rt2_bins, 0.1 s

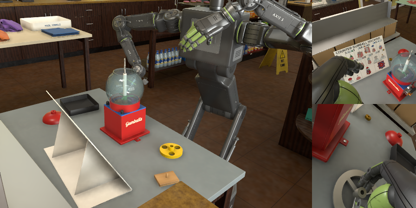R 280 -354 22, -1 1 -100, 94 -34 -1, 17, tips 15 31 124, 24 64 125, 6 61 124, -10 43 56, -22 41 51. L 416 127 489, -22 -46 -86, -90 43 0, 96, tips 15 12 123, 21 -106 124, 4 -106 125, -13 -107 122, -28 -104 102. Base. Camera 1319 616 722, -73 -53 -43, -60 80 5

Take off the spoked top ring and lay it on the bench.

0 128 128 128 128 128 128 159 128 125 128 128 130 128 128 131 128 128 128 130 128 128 129 128 128 128 128 128 128 0 128 128 128 128 128 128 128 128 128 128 128 128 128 128 128 128 128 128
